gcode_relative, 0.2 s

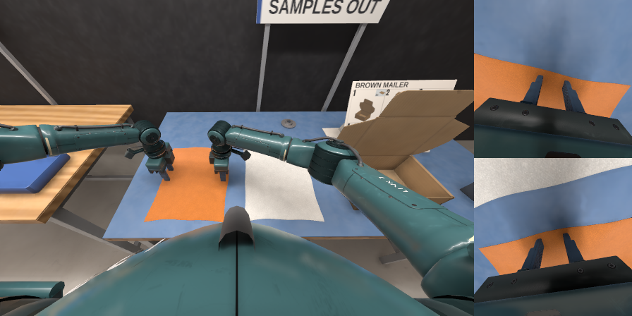R 479 53 14, 1 2 -100, -100 2 -1, 40. L 481 274 13, 0 1 -100, 100 -2 0, 40. Base. Head 0 49. Camera 105 -1 529, 66 0 -75, 0 -100 0

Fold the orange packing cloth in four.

T1 G91 G1 X0.0 Y0.0 Z0.6 A0.0 B0.0 C0.0 S40.1
T2 G91 G1 X0.0 Y-0.2 Z3.1 A0.0 B0.0 C0.0 S39.6
